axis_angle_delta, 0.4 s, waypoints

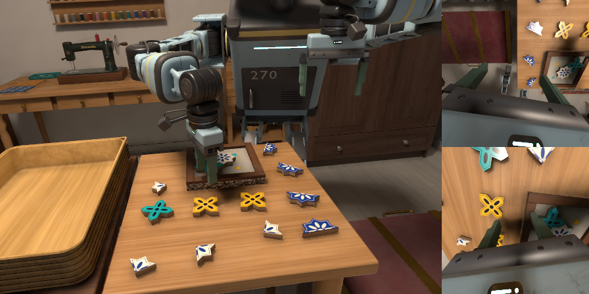R 612 -185 68, 0 -1 -100, -85 -53 0, 63. L 526 98 241, -1 1 -100, 0 -100 -1, 110. Base. Camera 1227 -52 432, -89 -14 -43, -13 99 -5

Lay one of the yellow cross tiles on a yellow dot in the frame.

right position: 6.0 0.7 -2.4; rotation: -0.01 0.00 -1.00 21.9
left position: 0.0 0.0 0.0
